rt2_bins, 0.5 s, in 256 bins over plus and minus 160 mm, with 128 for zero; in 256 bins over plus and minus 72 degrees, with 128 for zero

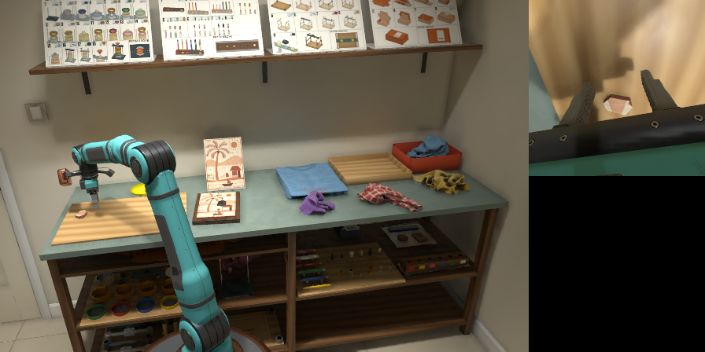R 261 694 66, 0 0 -100, -65 -76 0, 64. Base. Camera -784 -725 905, 79 45 -42, 48 -88 -3

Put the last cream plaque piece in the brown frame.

0 104 158 122 127 128 132 106 128 128 128
